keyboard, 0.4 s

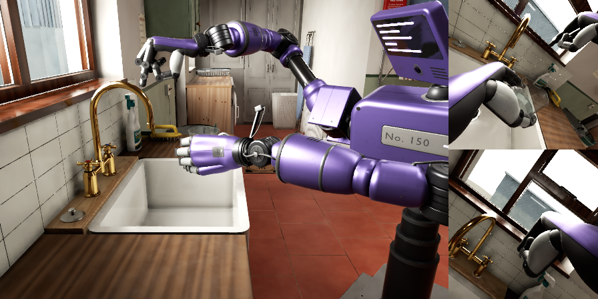R -299 135 1258, -57 81 -11, -80 -58 -14, 0, tips 37 77 140, 30 84 218, 10 76 130, -17 70 116, -39 68 104. L -74 363 1185, -16 29 94, 99 0 17, 105, tips 26 -17 218, 36 -147 219, 7 -147 219, -22 -143 212, -48 -155 191. Camera 1383, 0 31 95, 100 0 0

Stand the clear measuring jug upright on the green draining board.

L> a1 x15
